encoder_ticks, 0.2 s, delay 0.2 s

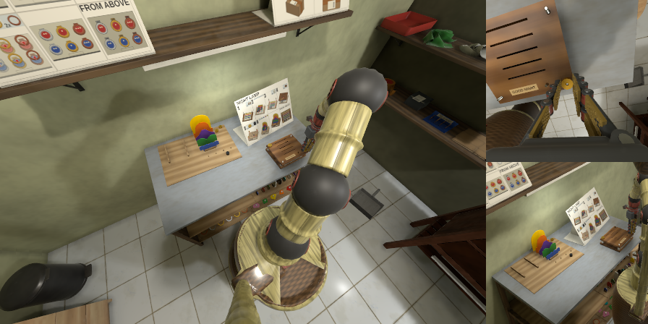R joints 54 19 32 87 0 42 137, 371 -472 81, 0 1 -100, -20 -98 0, 24. Torso joints 192. Base. Camera 35 153 870, 47 -26 -85, -49 -87 0
2665,2268,2414,3034,2049,2526,3609,24,192,0,0,2048

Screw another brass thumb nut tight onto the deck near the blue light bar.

2663,2265,2416,3036,2044,2518,3614,39,192,0,0,2048
